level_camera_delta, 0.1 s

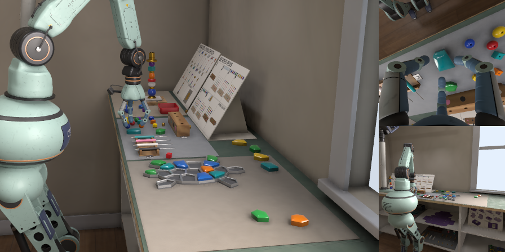R -208 513 1945, -1 100 0, 67 1 74, 56, tips 0 -37 146, 31 18 146, -31 18 146. Base. Camera 1362, 0 26 97, 100 -2 0

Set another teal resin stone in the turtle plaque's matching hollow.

R501500500500540500504t500499501i502501501m497501501 B500500500
